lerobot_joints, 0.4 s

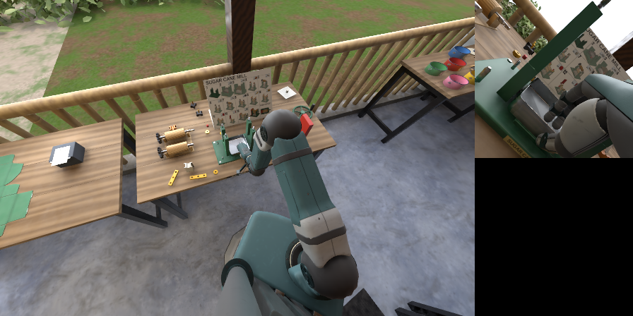R joints -44 62 114 -57 -5, 460 404 803, 33 25 -91, 61 68 41, 18, tips 15 30 125, 21 63 126, 4 63 125. Torso joints 692. Base. Head 26 61. Camera 0 202 1626, 44 21 -87, 44 -90 0
{"j1.pos": -44.0, "j2.pos": 62.5, "j3.pos": 113.5, "j4.pos": -57.1, "j5.pos": -4.6, "grip.pos": 19, "thumb_x.pos": 14.8, "thumb_y.pos": 30.3, "thumb_z.pos": 124.5, "index_x.pos": 20.8, "index_y.pos": 63.2, "index_z.pos": 125.6, "middle_x.pos": 3.9, "middle_y.pos": 63.1, "middle_z.pos": 125.0, "t1.pos": 691.8, "forward.pos": 0.0, "left.pos": 0.0, "turn_left.pos": 0.0, "pan.pos": 26.0, "tilt.pos": 60.7}

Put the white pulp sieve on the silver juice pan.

{"j1.pos": -43.9, "j2.pos": 54.3, "j3.pos": 121.2, "j4.pos": -56.5, "j5.pos": -5.1, "grip.pos": 18, "thumb_x.pos": 14.9, "thumb_y.pos": 30.0, "thumb_z.pos": 123.9, "index_x.pos": 20.8, "index_y.pos": 62.7, "index_z.pos": 125.7, "middle_x.pos": 3.8, "middle_y.pos": 63.4, "middle_z.pos": 124.5, "t1.pos": 691.8, "forward.pos": 0.1, "left.pos": 0.0, "turn_left.pos": 0.0, "pan.pos": 26.0, "tilt.pos": 60.7}
